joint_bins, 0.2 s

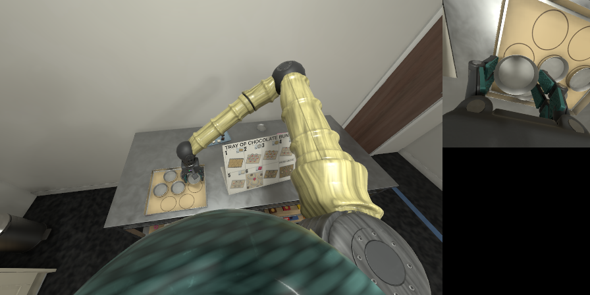R joints 98 28 55 121 79 60 -73, 548 -21 898, 1 1 -100, 21 98 1, 76. Torso joints 782. Base. Head -20 50. Camera 122 -26 1626, 60 -22 -77, -34 -94 0

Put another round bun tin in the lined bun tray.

125 126 127 130 123 128 134 166 127 128 128 128 128 128
